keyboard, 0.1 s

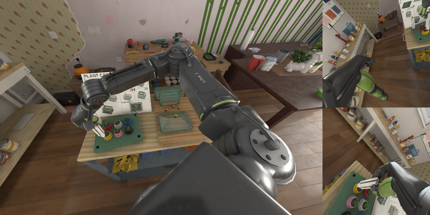R -310 412 273, -2 98 21, -99 1 -17, 19, tips 14 31 124, 24 65 125, 6 65 125, -11 43 56, -22 42 51. L -492 282 -143, 0 100 0, 63 0 -78, 96, tips 15 12 123, 21 -106 124, 4 -106 125, -13 -107 122, -28 -104 102. Base. Head -39 48. Camera 626, 0 74 67, 100 0 0

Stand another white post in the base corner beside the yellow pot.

R> a11 f8 s8 q2 x15 thumb 1 0 -1
